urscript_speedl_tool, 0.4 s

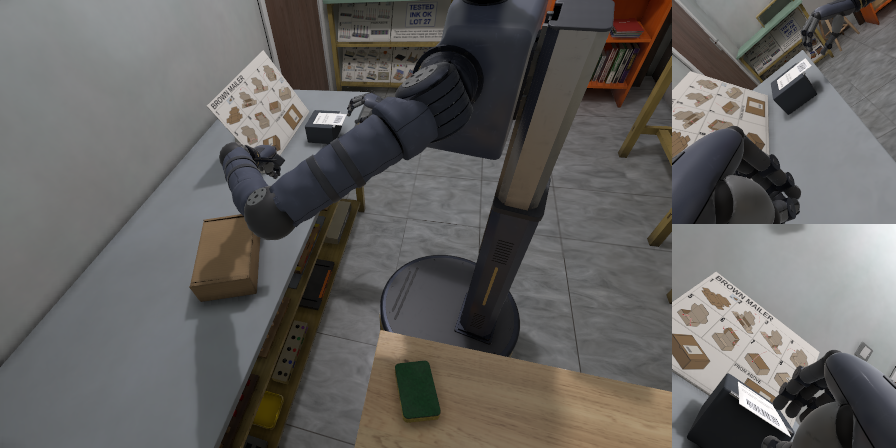R -17 731 1208, -76 62 22, -59 -79 17, 25, tips 15 27 125, 21 66 125, 4 67 125, -13 67 122, -28 69 109. L -262 677 848, 4 98 20, -20 21 -96, 0, tips 15 -41 124, 21 -51 126, 4 -49 125, -13 -51 122, -28 -53 109. Base. Camera 1583, -9 73 68, 99 12 0

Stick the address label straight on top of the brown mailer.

speedl(in_tool([-0.004, 0.033, 0.080, -0.11, 0.01, 0.00]), a=5) # right
rq_move(189) # right
set_thumb([0.000, 0.000, 0.000]) # right
set_index([0.000, 0.000, 0.000]) # right
set_middle([0.000, 0.000, 0.000]) # right
set_ring([0.000, 0.000, 0.000]) # right
set_little([0.000, 0.000, 0.000]) # right
speedl(in_tool([0.000, 0.000, 0.000, 0.00, 0.00, 0.00]), a=5) # left
rq_move(255) # left
set_thumb([0.002, -0.002, 0.000]) # left
set_index([0.000, 0.000, 0.000]) # left
set_middle([0.000, 0.000, 0.000]) # left
set_ring([0.000, 0.000, 0.000]) # left
set_little([0.000, 0.000, 0.000]) # left
set_base([0.000, 0.000, 0.000])
